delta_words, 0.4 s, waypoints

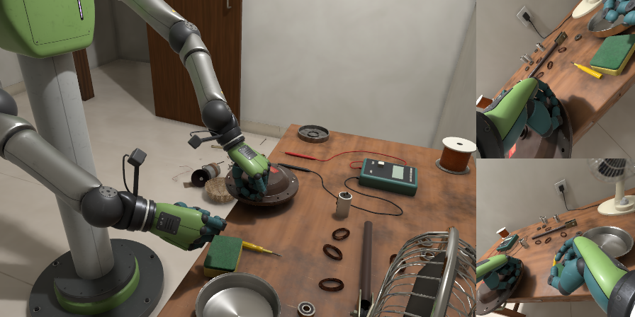R -42 497 618, 53 50 68, 80 -3 -60, 5, tips 18 33 107, 18 61 108, 6 44 74, -10 40 66, -22 39 59. L 41 555 766, 8 100 -5, -79 9 61, 0, tips 17 -35 106, 19 -54 109, 7 -43 66, -9 -41 58, -21 -40 53. Camera 1318, 1 50 87, 100 -1 0

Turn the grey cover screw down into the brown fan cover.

R open 1t500499500i500500500m500500500r500500500l500500500 L left 1 near 1 cw 11t500501500i500499500m500500501r500500500l500500500
